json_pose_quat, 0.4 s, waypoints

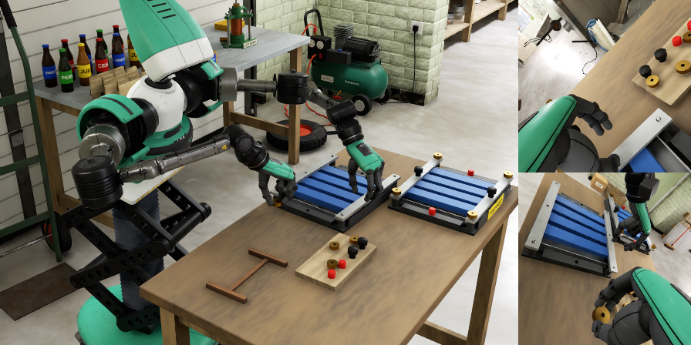R 519 -134 124, 0 1 -100, 61 79 1, 16, tips 15 31 124, 23 61 125, 6 64 125, -10 43 56, -22 42 51. L 680 66 84, 0 1 -100, -92 40 0, 34, tips 15 -23 124, 24 -71 125, 6 -71 125, -10 -41 65, -22 -40 58. Base. Camera 1132 -1456 940, -40 80 -45, 90 44 0
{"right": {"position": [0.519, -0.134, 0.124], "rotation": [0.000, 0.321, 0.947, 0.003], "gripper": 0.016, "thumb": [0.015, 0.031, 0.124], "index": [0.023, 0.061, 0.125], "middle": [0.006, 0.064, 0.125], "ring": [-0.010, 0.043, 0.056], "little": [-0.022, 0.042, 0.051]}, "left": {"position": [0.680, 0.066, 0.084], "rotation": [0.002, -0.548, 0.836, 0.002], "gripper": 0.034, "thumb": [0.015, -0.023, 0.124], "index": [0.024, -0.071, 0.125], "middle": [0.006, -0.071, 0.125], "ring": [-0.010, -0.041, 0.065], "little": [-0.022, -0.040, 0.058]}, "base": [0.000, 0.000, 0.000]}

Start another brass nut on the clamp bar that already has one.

{"right": {"position": [0.443, -0.107, 0.118], "rotation": [-0.006, 0.228, 0.974, 0.004], "gripper": 0.001, "thumb": [0.017, 0.055, 0.115], "index": [0.022, 0.050, 0.121], "middle": [0.006, 0.053, 0.120], "ring": [-0.011, 0.043, 0.056], "little": [-0.021, 0.042, 0.051]}, "left": {"position": [0.677, -0.035, 0.084], "rotation": [0.003, -0.434, 0.901, 0.003], "thumb": [0.015, -0.022, 0.124], "middle": [0.006, -0.072, 0.125], "ring": [-0.010, -0.040, 0.066], "little": [-0.021, -0.039, 0.059]}, "base": [0.000, 0.000, 0.001]}
